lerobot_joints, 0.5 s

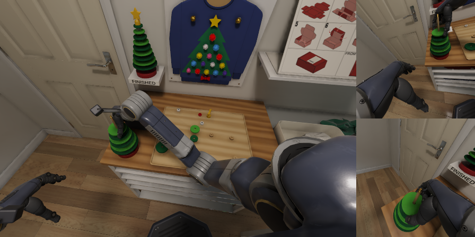R joints -13 37 -20 91 11 -83 39, 530 73 173, -4 39 -92, 100 9 0, 49, tips 15 3 124, 15 87 125, 6 45 63, -10 43 56, -22 42 51. L joints -63 -44 89 134 61 -81 14, 332 272 167, 0 -26 -97, -100 0 0, 96, tips 15 12 123, 21 -106 124, 4 -106 125, -13 -107 122, -28 -104 102. Torso joints 619. Base. Head -22 50. Camera 104 -27 656, 59 -24 -77, -37 -93 0
{"right_j1.pos": -13.4, "right_j2.pos": 36.9, "right_j3.pos": -19.5, "right_j4.pos": 91.2, "right_j5.pos": 10.7, "right_j6.pos": -83.2, "right_j7.pos": 39.5, "right_grip.pos": 51, "right_thumb_x.pos": 14.6, "right_thumb_y.pos": 2.8, "right_thumb_z.pos": 124.5, "right_index_x.pos": 15.2, "right_index_y.pos": 87.5, "right_index_z.pos": 125.3, "right_middle_x.pos": 6.4, "right_middle_y.pos": 45.4, "right_middle_z.pos": 62.9, "right_ring_x.pos": -9.9, "right_ring_y.pos": 43.0, "right_ring_z.pos": 56.2, "right_little_x.pos": -21.8, "right_little_y.pos": 41.5, "right_little_z.pos": 50.6, "left_j1.pos": -62.8, "left_j2.pos": -44.5, "left_j3.pos": 89.4, "left_j4.pos": 134.3, "left_j5.pos": 61.0, "left_j6.pos": -80.7, "left_j7.pos": 13.7, "left_grip.pos": 100, "left_thumb_x.pos": 15.1, "left_thumb_y.pos": 12.0, "left_thumb_z.pos": 123.1, "left_index_x.pos": 21.1, "left_index_y.pos": -105.7, "left_index_z.pos": 124.2, "left_middle_x.pos": 4.0, "left_middle_y.pos": -106.2, "left_middle_z.pos": 125.3, "left_ring_x.pos": -12.5, "left_ring_y.pos": -106.9, "left_ring_z.pos": 121.5, "left_little_x.pos": -28.1, "left_little_y.pos": -104.4, "left_little_z.pos": 102.2, "t1.pos": 619.4, "forward.pos": 0.0, "left.pos": 0.0, "turn_left.pos": 0.0, "pan.pos": -22.0, "tilt.pos": 50.0}

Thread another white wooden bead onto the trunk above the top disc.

{"right_j1.pos": -13.4, "right_j2.pos": 38.8, "right_j3.pos": -19.0, "right_j4.pos": 91.9, "right_j5.pos": 11.4, "right_j6.pos": -85.7, "right_j7.pos": 39.5, "right_grip.pos": 62, "right_thumb_x.pos": 14.6, "right_thumb_y.pos": -4.2, "right_thumb_z.pos": 124.5, "right_index_x.pos": 15.1, "right_index_y.pos": 98.1, "right_index_z.pos": 125.4, "right_middle_x.pos": 6.4, "right_middle_y.pos": 43.0, "right_middle_z.pos": 70.9, "right_ring_x.pos": -9.9, "right_ring_y.pos": 41.7, "right_ring_z.pos": 60.6, "right_little_x.pos": -20.9, "right_little_y.pos": 39.3, "right_little_z.pos": 57.2, "left_j1.pos": -62.8, "left_j2.pos": -44.5, "left_j3.pos": 89.4, "left_j4.pos": 134.3, "left_j5.pos": 61.1, "left_j6.pos": -80.7, "left_j7.pos": 13.7, "left_grip.pos": 100, "left_thumb_x.pos": 15.1, "left_thumb_y.pos": 12.0, "left_thumb_z.pos": 123.1, "left_index_x.pos": 21.1, "left_index_y.pos": -105.7, "left_index_z.pos": 124.2, "left_middle_x.pos": 4.0, "left_middle_y.pos": -106.2, "left_middle_z.pos": 125.3, "left_ring_x.pos": -12.5, "left_ring_y.pos": -106.9, "left_ring_z.pos": 121.5, "left_little_x.pos": -28.1, "left_little_y.pos": -104.4, "left_little_z.pos": 102.2, "t1.pos": 619.4, "forward.pos": 0.0, "left.pos": 0.0, "turn_left.pos": 0.0, "pan.pos": -22.0, "tilt.pos": 50.0}
